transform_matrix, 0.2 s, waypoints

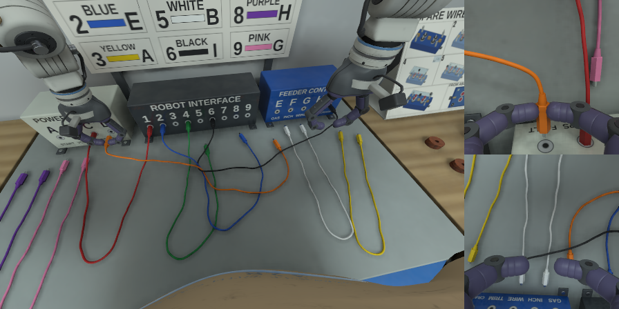R 349 -272 135, 0 0 -100, 0 100 0, 22, tips 0 -20 130, 0 19 130. L 475 266 43, 0 10 -99, 1 99 10, 6, tips 0 12 130, 0 -10 131. Base. Camera 109 -13 414, 59 -11 -80, -18 -98 0
right matrix: -1.000 -0.004 0.002 0.349 -0.004 1.000 -0.004 -0.272 -0.002 -0.004 -1.000 0.135; gripper: 0.022; thumb: 0.000 -0.020 0.130; index: 0.000 0.019 0.130
left matrix: -1.000 0.006 -0.005 0.475 0.006 0.994 0.105 0.266 0.005 0.105 -0.995 0.043; gripper: 0.006; thumb: 0.000 0.012 0.130; index: 0.000 -0.010 0.131
base: 0.000 0.000 0.000

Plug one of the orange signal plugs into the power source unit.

right matrix: -1.000 -0.004 0.001 0.349 -0.004 1.000 -0.004 -0.273 -0.001 -0.004 -1.000 0.135
left matrix: -1.000 -0.001 0.003 0.481 0.000 0.995 0.101 0.266 -0.003 0.101 -0.995 0.041; gripper: 0.000; thumb: 0.000 0.001 0.123; index: 0.000 0.009 0.118
